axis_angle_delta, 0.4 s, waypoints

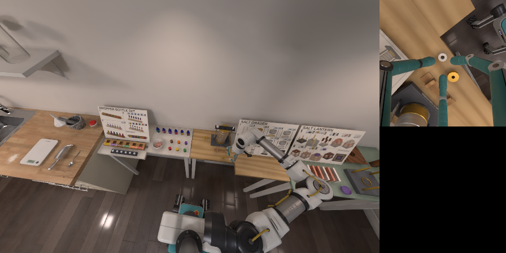R 490 -262 923, 1 0 -100, -41 91 0, 31, tips 0 -22 199, 19 11 200, -19 11 199. Base. Camera 75 1 1876, 56 10 -82, 16 -99 -1

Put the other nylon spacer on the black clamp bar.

position: 0.0 0.0 -3.8; thumb: 0.0 0.1 0.0; index: -0.2 -0.1 0.0; middle: 0.1 0.0 0.0
base: 0.0 0.0 0.0
